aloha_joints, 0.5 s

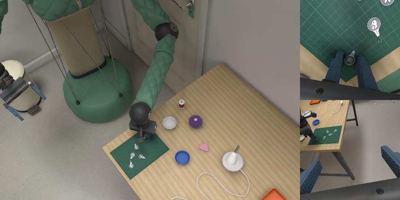R joints 2 35 10 138 -133 74 5, 639 -347 256, 79 33 -51, 37 -93 -2, 110. L joints 51 16 -54 77 -132 100 0, 872 26 15, 0 0 -100, -71 -71 0, 26. Torso joints 725. Camera 1488 -156 1347, -49 19 -85, 47 88 -8
[0.898, 0.276, -0.941, 1.349, -2.306, 1.749, 0.004, 0.23, 0.026, 0.619, 0.178, 2.409, -2.322, 1.297, 0.091, 1.00, 0.725]

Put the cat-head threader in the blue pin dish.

[0.897, 0.274, -0.942, 1.344, -2.307, 1.747, 0.003, 0.20, 0.028, 0.619, 0.177, 2.407, -2.322, 1.297, 0.091, 1.00, 0.725]
